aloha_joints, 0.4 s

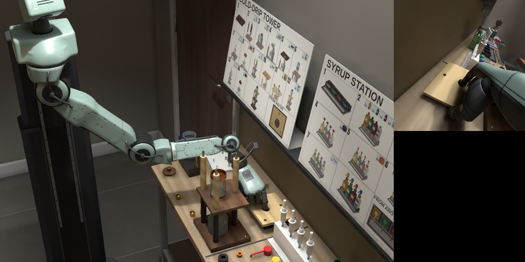R joints -79 39 53 -34 -73 87, 314 694 52, -2 24 -97, 100 4 -1, 38, tips 20 17 149, 19 94 150, 8 54 76, -14 51 67. Torso joints 656. Base. Camera 1902 -166 1520, -79 30 -54, 36 93 -1
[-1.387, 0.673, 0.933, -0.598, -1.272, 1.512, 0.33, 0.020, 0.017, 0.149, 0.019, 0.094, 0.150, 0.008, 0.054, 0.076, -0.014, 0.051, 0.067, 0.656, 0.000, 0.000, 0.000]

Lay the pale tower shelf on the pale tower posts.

[-1.389, 0.670, 0.938, -0.602, -1.274, 1.513, 0.20, 0.021, 0.044, 0.144, 0.022, 0.067, 0.145, 0.008, 0.054, 0.076, -0.013, 0.051, 0.067, 0.656, -0.056, 0.000, 0.000]
